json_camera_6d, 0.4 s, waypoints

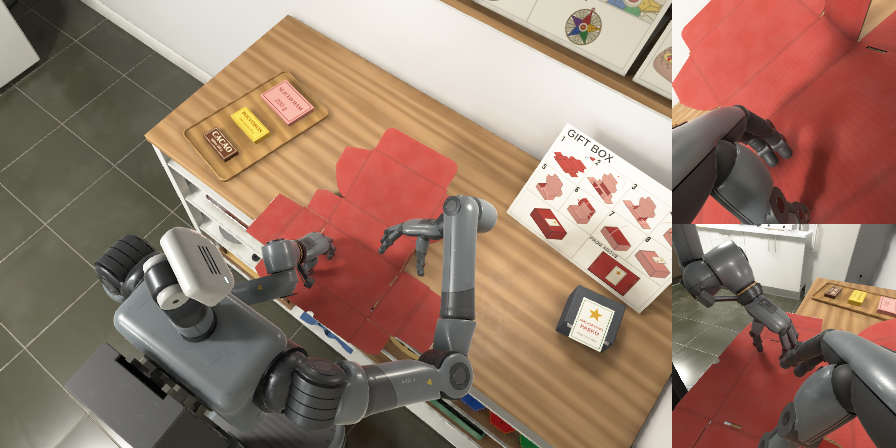R 161 84 1401, -29 78 55, -79 -52 33, 92, tips 17 -7 123, 28 100 125, 6 103 125, -17 101 121. L -45 102 1548, 4 47 88, -64 69 -34, 50, tips 16 -13 124, 26 -78 125, 6 -81 124, -16 -81 121. Base. Camera 2245, -3 -48 -88
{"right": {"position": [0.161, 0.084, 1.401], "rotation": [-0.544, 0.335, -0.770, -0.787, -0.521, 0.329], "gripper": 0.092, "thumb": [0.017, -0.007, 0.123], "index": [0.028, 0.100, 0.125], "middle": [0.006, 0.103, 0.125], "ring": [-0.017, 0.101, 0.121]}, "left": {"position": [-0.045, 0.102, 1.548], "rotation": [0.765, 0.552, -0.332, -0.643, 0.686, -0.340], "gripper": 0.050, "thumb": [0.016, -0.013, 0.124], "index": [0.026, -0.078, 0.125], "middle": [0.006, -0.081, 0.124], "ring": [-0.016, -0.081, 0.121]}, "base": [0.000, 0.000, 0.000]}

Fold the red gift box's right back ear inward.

{"right": {"position": [0.185, 0.065, 1.438], "rotation": [-0.496, 0.318, -0.808, -0.804, -0.519, 0.289], "gripper": 0.082, "thumb": [0.017, -0.005, 0.124], "index": [0.028, 0.093, 0.125], "middle": [0.006, 0.095, 0.125], "ring": [-0.016, 0.091, 0.121]}, "left": {"position": [-0.046, 0.109, 1.561], "rotation": [0.764, 0.557, -0.326, -0.645, 0.679, -0.351], "gripper": 0.051, "thumb": [0.016, -0.013, 0.124], "index": [0.026, -0.080, 0.124], "middle": [0.006, -0.081, 0.125], "ring": [-0.016, -0.081, 0.121]}, "base": [0.000, 0.000, 0.000]}
